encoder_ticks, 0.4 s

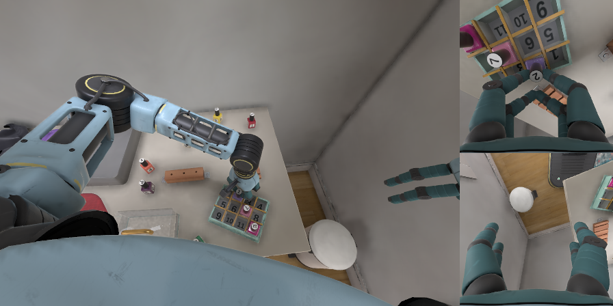R joints 135 96 -117 135 -81 106 131, 317 -366 293, 0 0 -100, 0 100 0, 112, tips 19 -66 131, 19 66 131, -19 66 131, -19 -66 131. L joints 79 23 -108 113 72 -73 -27, 334 5 78, 0 0 -100, 52 86 0, 13, tips 20 14 130, 19 -15 130, -19 -5 127, -19 4 127. Torso joints 777. Base. Camera 118 -13 645, 51 14 -85, 23 -97 -2
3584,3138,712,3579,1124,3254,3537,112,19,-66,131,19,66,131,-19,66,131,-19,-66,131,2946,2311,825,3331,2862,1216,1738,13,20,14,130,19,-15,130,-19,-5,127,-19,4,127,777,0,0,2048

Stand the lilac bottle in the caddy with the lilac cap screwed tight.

3584,3139,712,3580,1125,3255,3538,112,19,-66,131,19,66,131,-19,66,131,-19,-66,131,2928,2330,842,3338,2849,1203,1899,0,19,-13,117,22,26,101,-19,23,106,-19,-25,105,777,0,0,2048
